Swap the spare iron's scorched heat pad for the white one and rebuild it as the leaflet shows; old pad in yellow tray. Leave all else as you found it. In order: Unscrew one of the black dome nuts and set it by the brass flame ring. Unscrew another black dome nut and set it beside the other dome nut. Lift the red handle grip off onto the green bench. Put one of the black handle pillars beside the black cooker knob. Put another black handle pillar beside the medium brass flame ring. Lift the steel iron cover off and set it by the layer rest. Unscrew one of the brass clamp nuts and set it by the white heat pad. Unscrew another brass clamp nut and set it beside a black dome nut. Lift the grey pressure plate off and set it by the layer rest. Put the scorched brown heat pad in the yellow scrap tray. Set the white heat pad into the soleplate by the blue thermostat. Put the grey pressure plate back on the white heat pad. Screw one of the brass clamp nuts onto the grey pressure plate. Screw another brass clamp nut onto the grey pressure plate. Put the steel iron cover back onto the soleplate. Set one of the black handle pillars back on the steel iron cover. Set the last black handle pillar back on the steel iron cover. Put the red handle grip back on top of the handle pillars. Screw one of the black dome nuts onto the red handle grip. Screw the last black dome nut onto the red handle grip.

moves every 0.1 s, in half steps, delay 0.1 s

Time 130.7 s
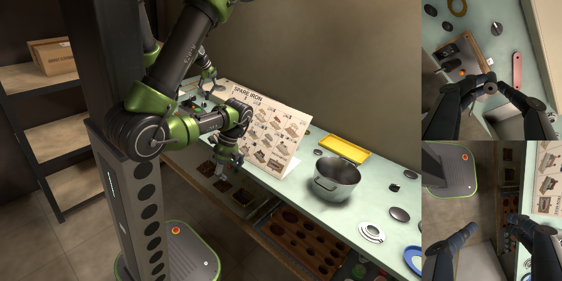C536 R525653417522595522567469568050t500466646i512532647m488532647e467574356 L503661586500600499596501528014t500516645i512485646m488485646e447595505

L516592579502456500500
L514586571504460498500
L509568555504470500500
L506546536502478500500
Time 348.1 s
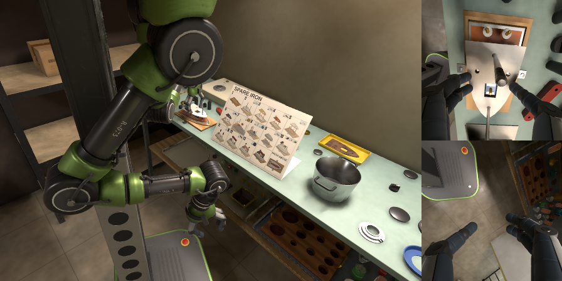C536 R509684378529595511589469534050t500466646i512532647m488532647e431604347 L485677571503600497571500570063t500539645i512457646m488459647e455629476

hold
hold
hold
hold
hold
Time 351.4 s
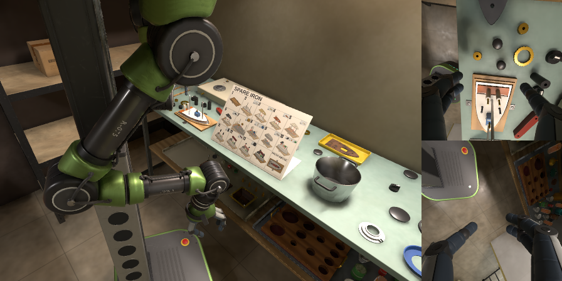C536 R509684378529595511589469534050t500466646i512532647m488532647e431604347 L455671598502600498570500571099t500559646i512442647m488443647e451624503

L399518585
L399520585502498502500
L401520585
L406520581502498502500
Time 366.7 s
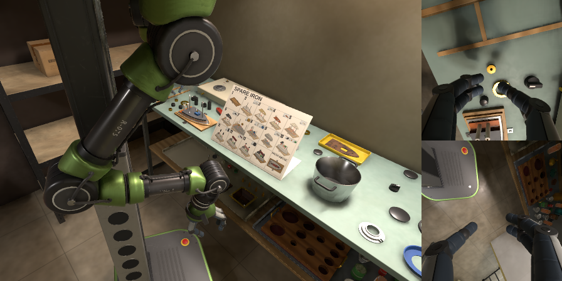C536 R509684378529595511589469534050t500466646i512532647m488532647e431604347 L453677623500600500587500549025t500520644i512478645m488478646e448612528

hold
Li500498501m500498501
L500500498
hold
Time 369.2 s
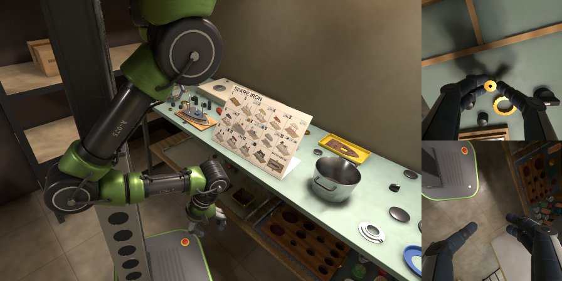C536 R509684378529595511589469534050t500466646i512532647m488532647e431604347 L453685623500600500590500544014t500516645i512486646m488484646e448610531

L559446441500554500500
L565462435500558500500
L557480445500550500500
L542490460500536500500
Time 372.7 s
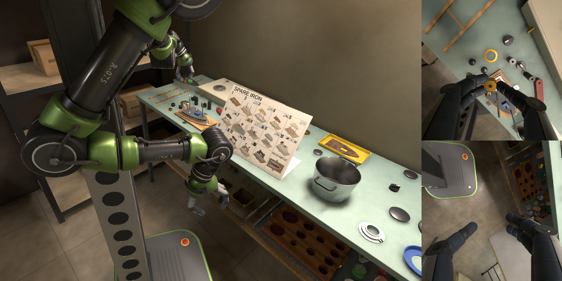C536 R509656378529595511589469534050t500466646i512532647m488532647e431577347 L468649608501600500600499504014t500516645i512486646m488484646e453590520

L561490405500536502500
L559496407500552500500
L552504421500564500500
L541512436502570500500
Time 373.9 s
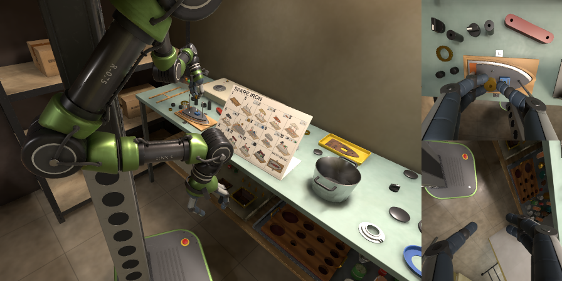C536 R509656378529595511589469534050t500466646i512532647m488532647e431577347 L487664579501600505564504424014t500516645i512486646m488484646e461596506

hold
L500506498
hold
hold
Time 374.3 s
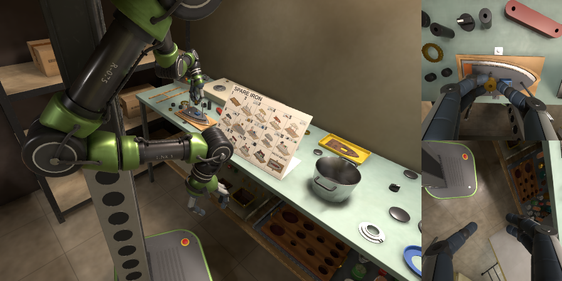C536 R509656378529595511589469534050t500466646i512532647m488532647e431577347 L487668579499600500564501423014t500516645i512486646m488484646e461595509

hold
hold
hold
L498502498506520498500
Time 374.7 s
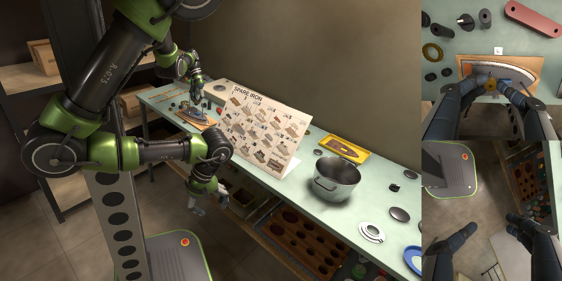C536 R509656378529595511589469534050t500466646i512532647m488532647e431577347 L487668579499600500564501423014t500516645i512486646m488484646e461595509

L498506498512540497500
L498510496518560497500
L498512494520570499500
L498512494520574501500
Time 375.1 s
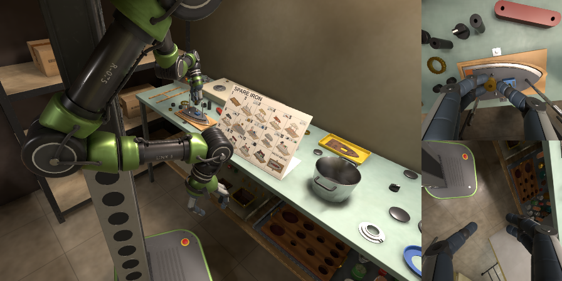C536 R509656378529595511589469534050t500466646i512532647m488532647e431577347 L487670579502600509539508408014t500516645i512486646m488484646e462595507

L498512494520576503500
L498512496518576507500
L498512498512576509500
L498512498505576512500
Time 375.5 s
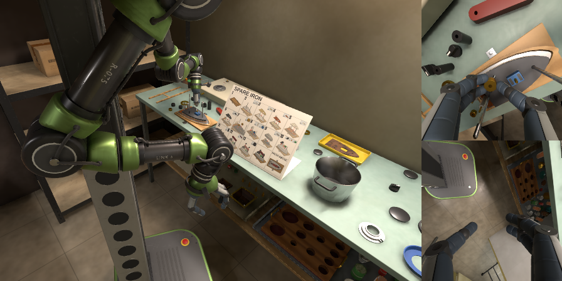C536 R509656378529595511589469534050t500466646i512532647m488532647e431577347 L487672578505598518494519402014t500516645i512486646m488484646e463596504

L498512498499576514500
R500500498 L498514500493576516500
L500512500487574515500
L500510502481564513500
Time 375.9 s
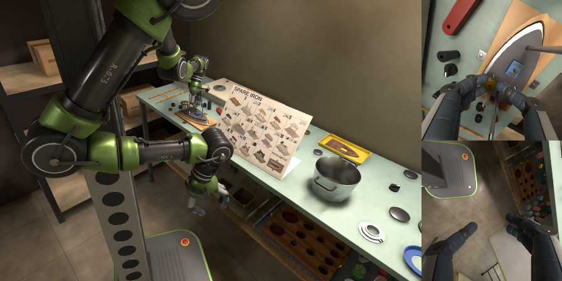C536 R509656378529595511589469534050t500466646i512532647m488532647e431577347 L487674579505599514454515412014t500516645i512486646m488484646e465595506

L500508500481550511500
L500506500484530507500
L500506498488514505500
L500506498
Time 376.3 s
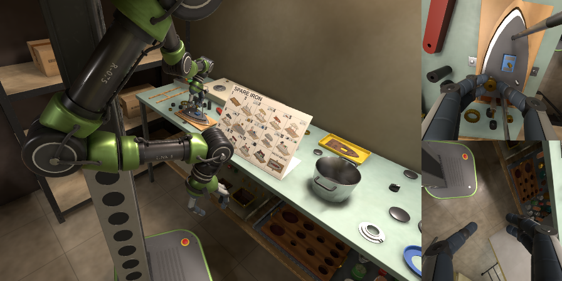C536 R509656378529595511589469534050t500466646i512532647m488532647e431577347 L487676579501600502431502428014t500516645i512486646m488484646e469592514

L500508498
L500508498
L500508498
hold
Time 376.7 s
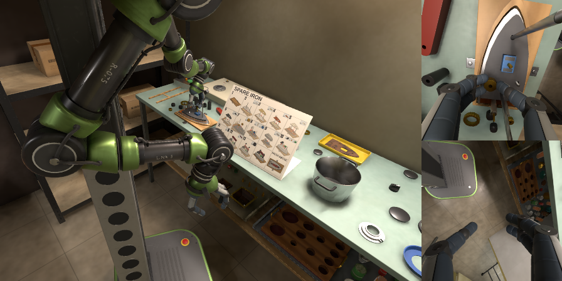C536 R509656378529595511589469534050t500466646i512532647m488532647e431577347 L487678579500600501430501428014t500516645i512486646m488484646e470591516

hold
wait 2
L498498498
hold
hold
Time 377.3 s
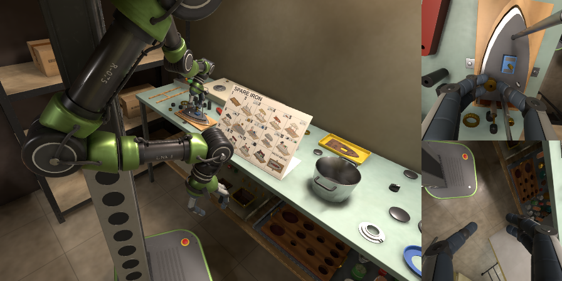C536 R509656378529595511589469534050t500466646i512532647m488532647e431577347 L487678579500600501430501428014t500516645i512486646m488484646e470591516

Lt500493498i500507497m500509497
Lt500494498i500506497m500508497
L500504498t500493498i500507498
L500508498500506500500t500492497
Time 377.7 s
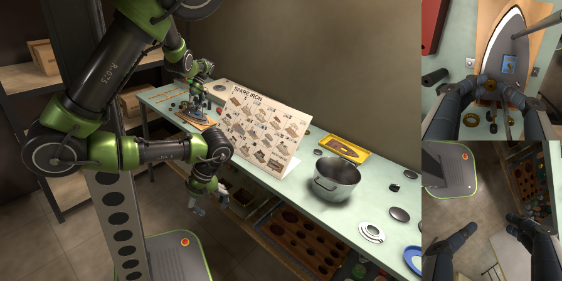C536 R509656378529595511589469534050t500466646i512532647m488532647e431577347 L487679579500600501430501428014t500516645i512486646m488485646e470591516

L498508498500528500500
L498504498500552500500i500507497
L496500498500570500500
L498498500500574500500t500494498i500505498m500506498
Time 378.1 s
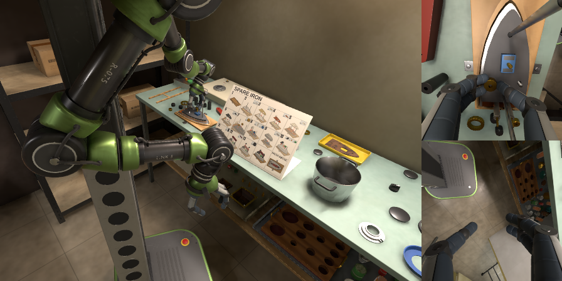C536 R509656378529595511589469534050t500466646i512532647m488532647e431577347 L487680579501600500418501443013t500516645i512486646m488485646e471592514

L498498500500554500500t500498500i500501500m500502500
L498498500502524500500t500501500i500499500m500499500
L498498500502482500500t500502500i500497500m500498500
L500500498502448500500t500503500i500497500m500498500
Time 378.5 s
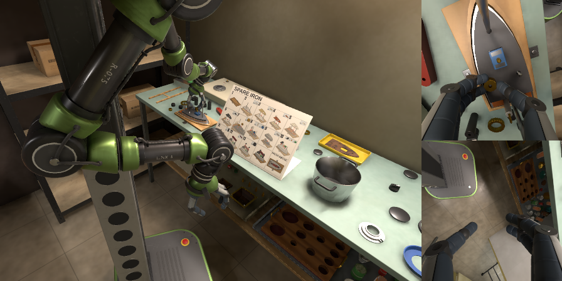C536 R509656378529595511589469534050t500466646i512532647m488532647e431577347 L486680579501600500405501468016t500517645i512485647m488483647e470593511

L500500498500426500500i500498500
L500498498500422500500t500496500
L500498498498444500500
hold
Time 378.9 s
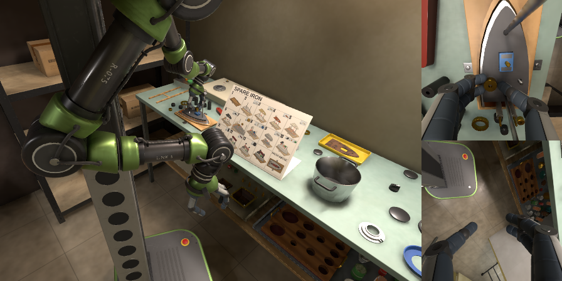C536 R509656378529595511589469534050t500466646i512532647m488532647e431577347 L486680579501600501423501437019t500519645i512483647m488482647e470591515

Lt500499500i500501500m500501500
L500498498500506500500t500495498i500505499m500505499
L500498500502530500500t500490496i500509497m500509497
L500500500502554500500t500487494i500511496m500510496
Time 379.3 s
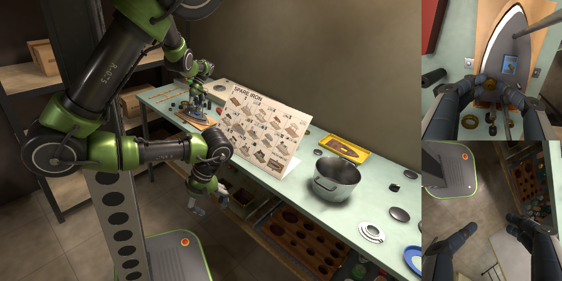C536 R509656378529595511589469534050t500466646i512532647m488532647e431577347 L486680579500600500430501429014t500515645i512484646m488483646e471590516

L500498500500572500500
L500498500500574500500t500490496i500507498m500507498
L500498500500556500500t500497499i500502499m500502499
L500498498500526500500t500501500i500499500m500499500
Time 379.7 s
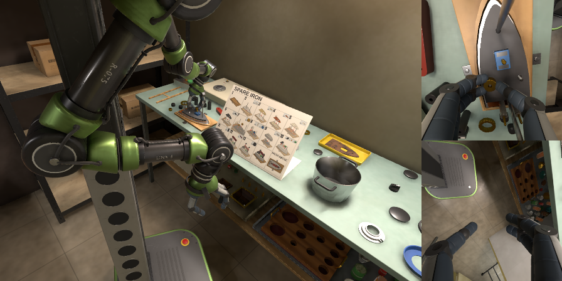C536 R509656378529595511589469534050t500466646i512532647m488532647e431577347 L486680579501600500407501462012t500514645i512485646m488485646e470593511

L500498498500482500500t500503500i500497500m500498500
L500498498500446500500t500503500i500497500m500497500
L500498498500426500500
L500498498500424500500t500501501i500503501m500503501
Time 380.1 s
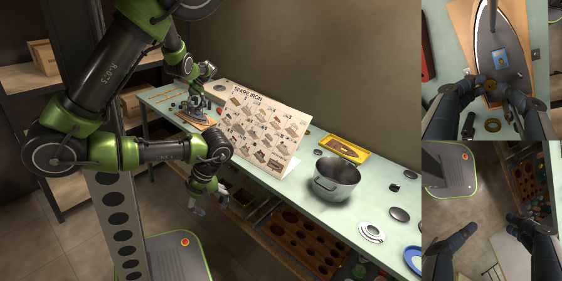C536 R509656378529595511589469534050t500466646i512532647m488532647e431577347 L486680579501600501413501451018t500518645i512483646m488482646e471591514

L500498496500446500500t500501501m500503501
hold
Lm500505500
L498498498500504500500t500496499i500503499m500503499
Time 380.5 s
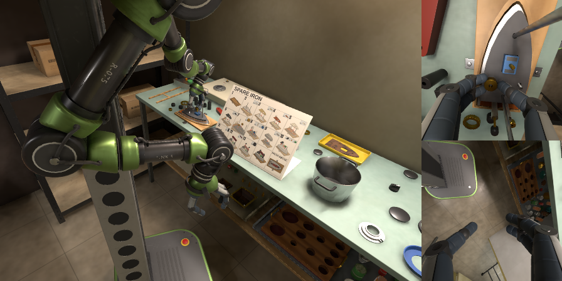C536 R509656378529595511589469534050t500466646i512532647m488532647e431577347 L487680579501600501431501428018t500519646i512484647m488484647e470590517

L498498498500528500500t500491496i500507497m500507497
L498500498500554500500t500486494i500511495m500510495
L498498498500572500500t500487494i500512495m500511495
L498498498500576500500t500491497i500508497m500507497
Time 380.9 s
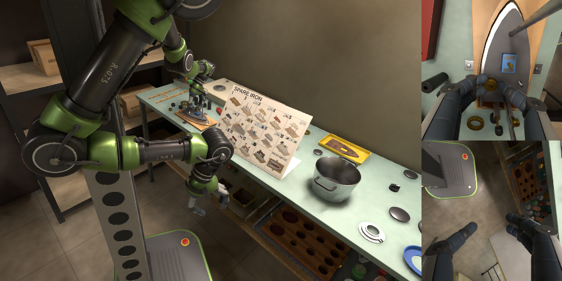C536 R509656378529595511589469534050t500466646i512532647m488532647e431577347 L486680579501600500418501443013t500516644i512486646m488486646e471591514

L498496498500554500500t500498500i500502500m500502500
L498496498502524500500t500502501i500498501m500498501
L500498498502482500500t500503500i500497500m500497500
L500498496500448500500t500504500i500497500m500497500
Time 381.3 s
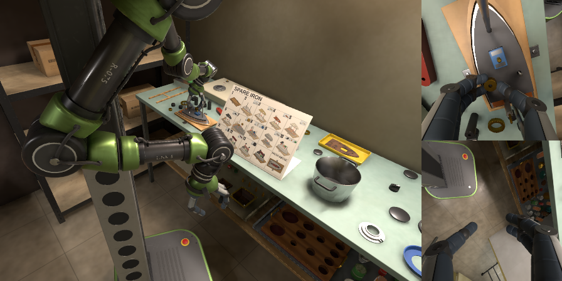C536 R509656378529595511589469534050t500466646i512532647m488532647e431577347 L486680579501600500405501468015t500517645i512484647m488485647e470593511

L500498498500426500500
L500498498500422500500t500497501i500505500m500500501
L500498498500444500500t500497501m500501500
Lt500496501m500501500
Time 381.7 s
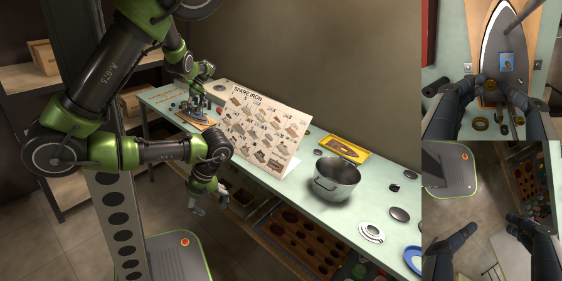C536 R509656378529595511589469534050t500466646i512532647m488532647e431577347 L487680579501600501426501433018t500518645i512484647m488482647e470590516

L498498498t500499500i500501500m500502500
L498498498500506500500t500496498i500504498m500504499
L498498498500530500500t500492497i500507497m500507498
L498498498500554500500t500494497m500505498
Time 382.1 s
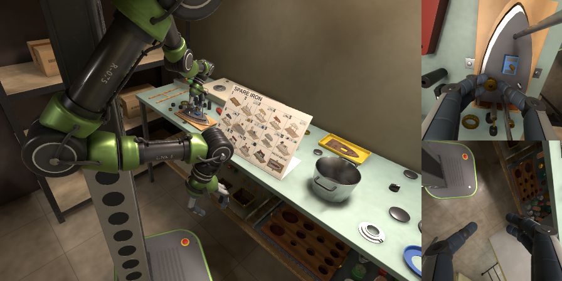C536 R509656378529595511589469534050t500466646i512532647m488532647e431577347 L486680579501600501430501429015t500516645i512485647m488484647e470590516

L498498498500572500500t500493497m500505498
L498498500500574500500t500495498i500506498
L498498498500554502500t500498500i500502500m500501500
L500498498500524502500t500501500i500499500m500499500
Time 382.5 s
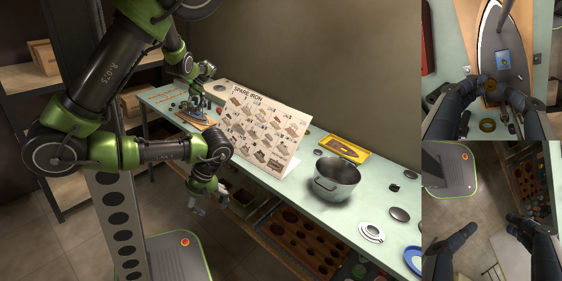C536 R509656378529595511589469534050t500466646i512532647m488532647e431577347 L486680579501600500407501462013t500516645i512486647m488485646e470593511

L500498498502482500500t500503500i500498500m500498500
L500498498502448500500t500504500i500497500m500497500
L500498498500426500500i500497500m500497500
L500498498500422500500t500496500i500506499m500505500
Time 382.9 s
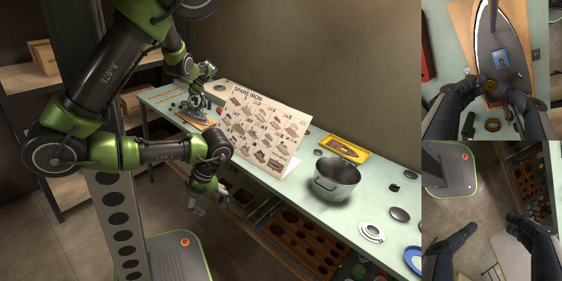C536 R509656378529595511589469534050t500466646i512532647m488532647e431577347 L486680579501600501410501457018t500518645i512484647m488483647e470592512

L500498498500446500500t500496500m500505500
L498498498t500496500
Lt500499500i500501500m500501500
L498498498500504500500t500494498i500505498m500504498
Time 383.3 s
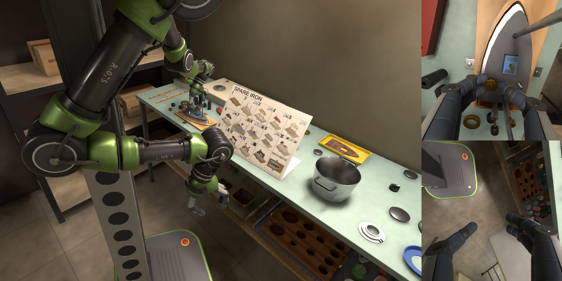C536 R509656378529595511589469534050t500466646i512532647m488532647e431577347 L487680579500600501430501428015t500518646i512485647m488485647e471590516

L498498498500528500500t500489496i500510496m500508497
L498498498500554500500t500486494i500513495m500512496
L498498498500572500500t500489495i500511495m500509496
L498498500500574500500t500492497i500509497m500507498
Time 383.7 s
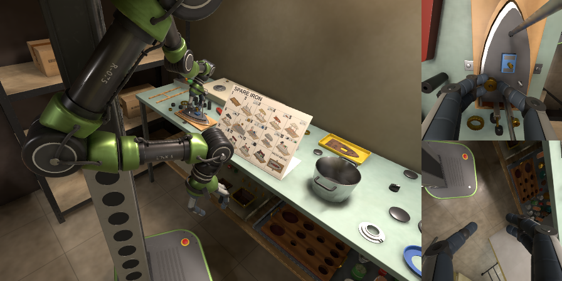C536 R509656378529595511589469534050t500466646i512532647m488532647e431577347 L486680579501600501418501443012t500515645i512486647m488486646e471592513

L498498498500554500500m500507497
Li500508497
hold
Lt500491496i500510496m500508497
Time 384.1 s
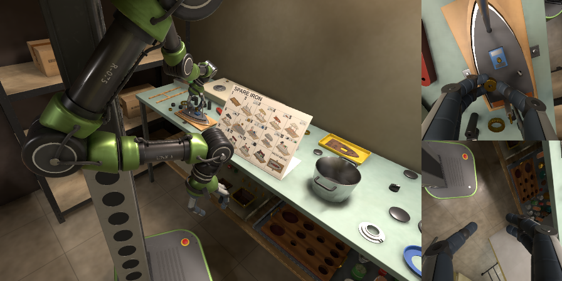C536 R509656378529595511589469534050t500466646i512532647m488532647e431577347 L486680579501600500405501469012t500515645i512486647m488486646e470593510

Lt500492497i500508497m500507498
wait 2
L500498498t500496499i500504499m500504499
L500498498500496500500t500500499i500501500m500501500
L500498498500474500500t500502500i500499500m500499500
L500498498500446500500t500503500i500497500m500497500
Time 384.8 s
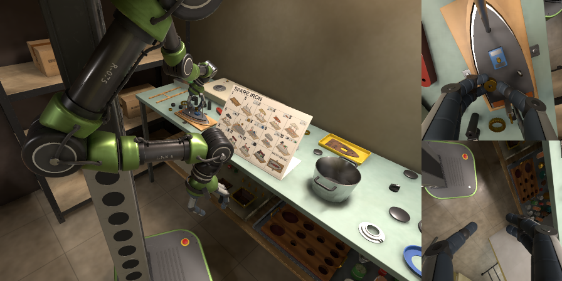C536 R509656378529595511589469534050t500466646i512532647m488532647e431577347 L486680579501600501405501469013t500516645i512486647m488485647e470593510

L500498498500426500500
L500498500500424500500t500499500i500502499m500503499
L500498498500446500500t500495499i500507498m500506498
Lt500491497i500510497m500509497
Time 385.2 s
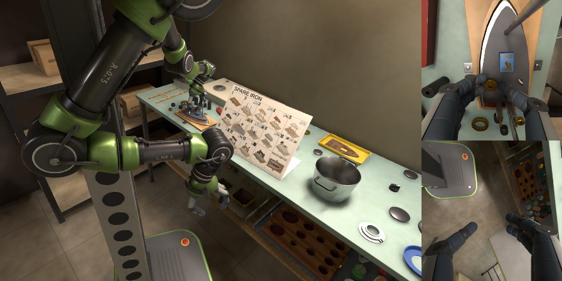C536 R509656378529595511589469534050t500466646i512532647m488532647e431577347 L487680579501600501426501433017t500518645i512485647m488483647e471590516

hold
L498498498500504500500t500492497m500507498
L498496498500528500500
L498496498500554500500
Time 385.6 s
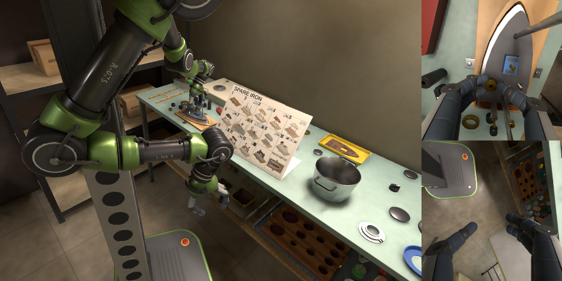C536 R509656378529595511589469534050t500466646i512532647m488532647e431577347 L487680579500600501431501428013t500516644i512487646m488486646e470590517

L498498498500574500500i500508497
L498498498500576500500t500495498i500506498m500505498
L498496498500554500500t500498499i500502499m500502499
L498496498500524500500t500501500i500499500m500499500
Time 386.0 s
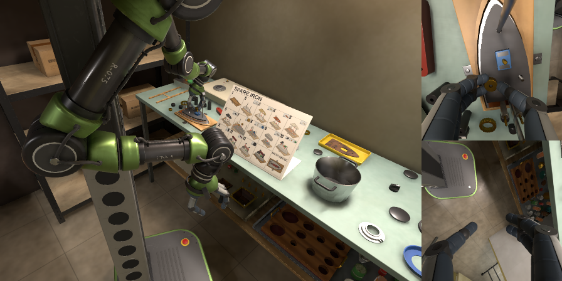C536 R509656378529595511589469534050t500466646i512532647m488532647e431577347 L486680579501600500407501463013t500516644i512486646m488486646e470593511

L498498498500482500500t500502500i500498500m500498500
L500498498500448500500t500502500i500498500m500498500
L500498498500426500500
L500498498500422500500t500498501i500501500
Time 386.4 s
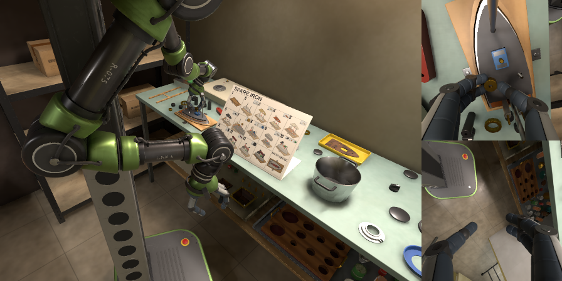C536 R509656378529595511589469534050t500466646i512532647m488532647e431577347 L486680579501600500410501457017t500518644i512484647m488484646e470592512

L500498496500444500500i500501500
Lt500497501i500501500
Lt500499499i500503499m500502499
L500498498500506500500t500494497i500507497m500506498
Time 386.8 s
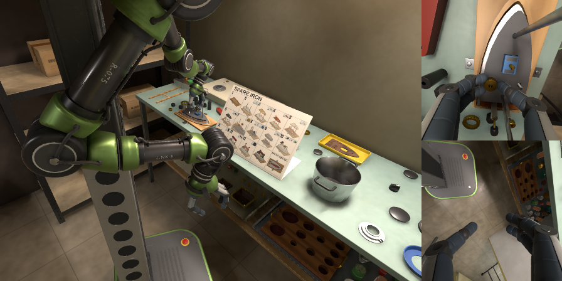C536 R509656378529595511589469534050t500466646i512532647m488532647e431577347 L486680579501600501431501428017t500517646i512484647m488483646e470590516

L500498500500530500500t500489495i500511496m500510497
L498498500500554500500t500488495i500511496m500510497
L498498500500572500500t500492497i500507498m500506498
L498498500500574500500t500495498i500504499m500503499
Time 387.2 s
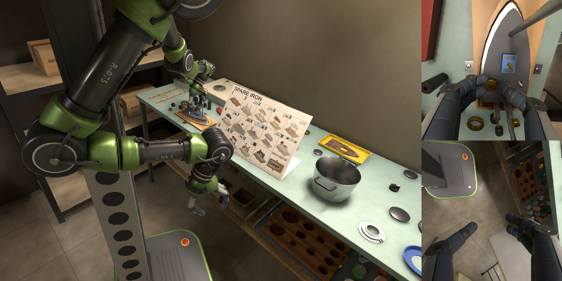C536 R509656378529595511589469534050t500466646i512532647m488532647e431577347 L486680579501600500418501443012t500516644i512486646m488486646e471591514

L498498498500554500500t500499500i500501500m500501500
L500498498502524500500t500501500i500499500m500499500
L500498498502482500500t500502500i500498500m500498500
L500498498500448500500
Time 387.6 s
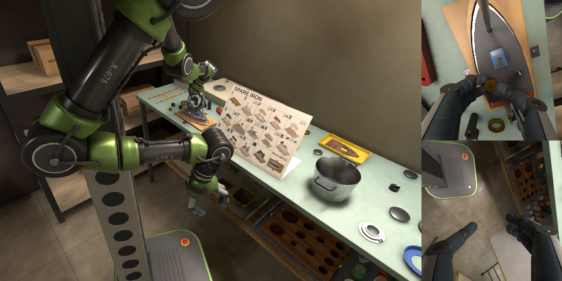C536 R509656378529595511589469534050t500466646i512532647m488532647e431577347 L486680579501600500405501468015t500517645i512485646m488485646e470593511

L500498498500426500500
L500498498500422502500t500501500i500501500
L500498496500444502500t500497499i500503499m500502499
Lt500495499i500505499m500504499
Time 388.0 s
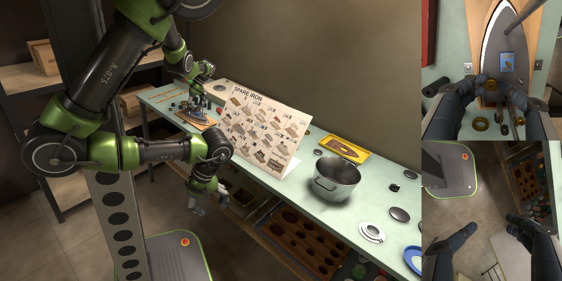C536 R509656378529595511589469534050t500466646i512532647m488532647e431577347 L487680579500600501426501433018t500519645i512484646m488483646e471590516

hold
L498498498500506498500t500496499i500504499m500504499
L498498498500530498500t500495498i500505498m500505499
L498498498500554500500t500494498i500506498m500506499
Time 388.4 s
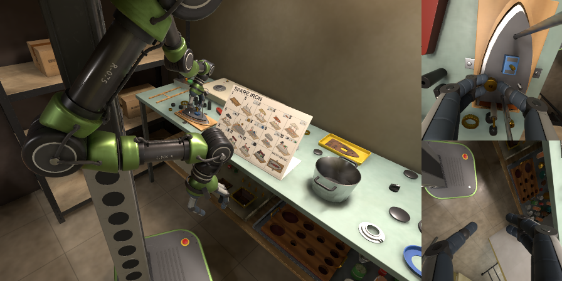C536 R509656378529595511589469534050t500466646i512532647m488532647e431577347 L487680579501600501430501429014t500516644i512485646m488484646e470590516

L498498498500572500500
L498498500500574500500t500495498i500505498m500505498
L498498498500554500500t500498499i500502499m500501499
L500498498500524500500t500501500i500499500m500499500
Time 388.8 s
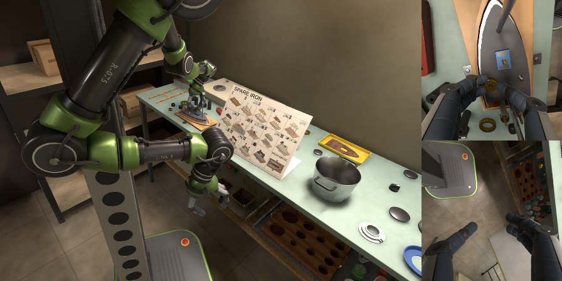C536 R509656378529595511589469534050t500466646i512532647m488532647e431577347 L486680579501600500407501462013t500516644i512486646m488485646e470593511

L500498498500482500500t500502500i500498500m500498500
L500498498500448500500
L500498498500426500500
L500498498500424502500t500499501i500503500m500499500
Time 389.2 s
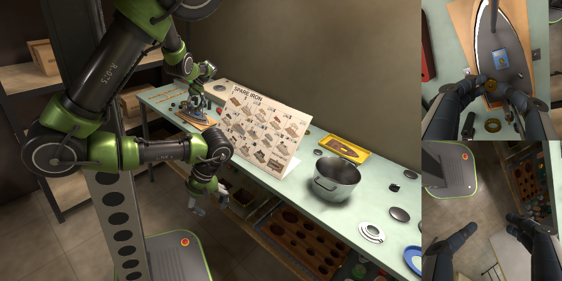C536 R509656378529595511589469534050t500466646i512532647m488532647e431577347 L486680579501600501413501451017t500518644i512484646m488483646e471591514

L500498498500446502500m500499501
Lt500498501i500499500
Lt500499500i500501500m500501500
L498498498500504498500t500494497i500505498m500506498
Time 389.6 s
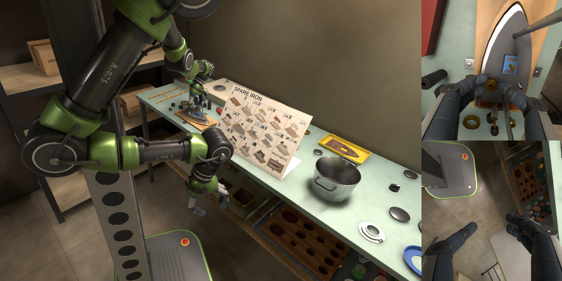C536 R509656378529595511589469534050t500466646i512532647m488532647e431577347 L487680579500600501431500428017t500518645i512484646m488482647e471590517

L498498498500528498500t500490496i500509497m500509497
L498498500500554500500
L500498500500572500500t500493497i500509497
L500498500500574500500t500495498i500506498m500504499
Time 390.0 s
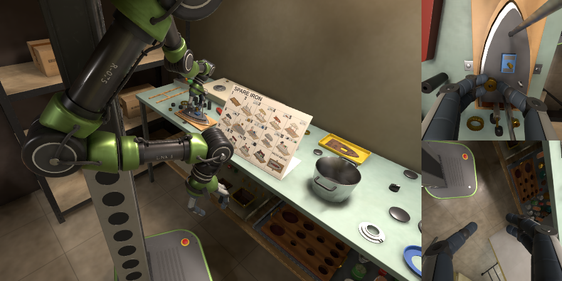C536 R509656378529595511589469534050t500466646i512532647m488532647e431577347 L486680579501600500418501443013t500516644i512486646m488486646e471591514

L500498498502554500500t500499500i500502500m500501500
L498498498502524500500t500501500i500498500m500498500
L498498498502482500500t500502500i500497500m500497500
L500498498500448500500
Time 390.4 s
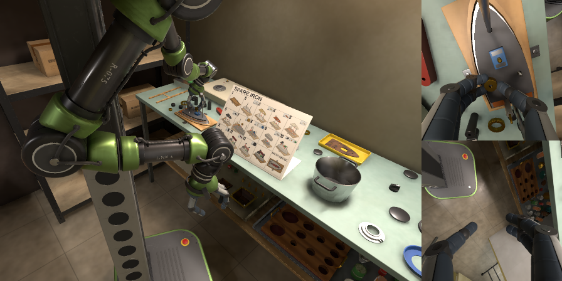C536 R509656378529595511589469534050t500466646i512532647m488532647e431577347 L486680579501600500405501468014t500517645i512485646m488485646e470593511

L500498498500426500500m500499500
L500498498500422500500t500498501m500503501
L500500496498446500500t500502501
L500498498i500499501m500504501
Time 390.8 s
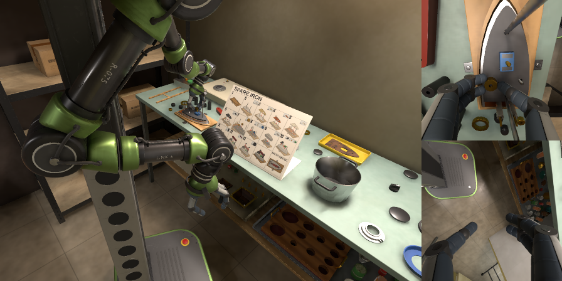C536 R509656378529595511589469534050t500466646i512532647m488532647e431577347 L487680579501600501426501433018t500518645i512483646m488483647e470590516

Lt500497499i500503500m500502499
L498498498500504500500t500491497i500506498m500505497
L498498498500528500500t500486494i500510496m500509495
L498498498502554500500t500491496i500507497m500507496
